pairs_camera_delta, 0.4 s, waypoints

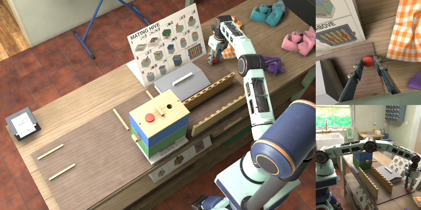R 312 -255 1912, -2 51 86, 82 -49 31, 38. Base. Camera 2403, 2 -51 -86

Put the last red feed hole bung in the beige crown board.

position x=+0 y=-5 z=-10 rotation rx=+0.2 ry=+0.2 rz=-0.1 grip=-38 | base forward=+0 left=+0 turn_left=+0.0
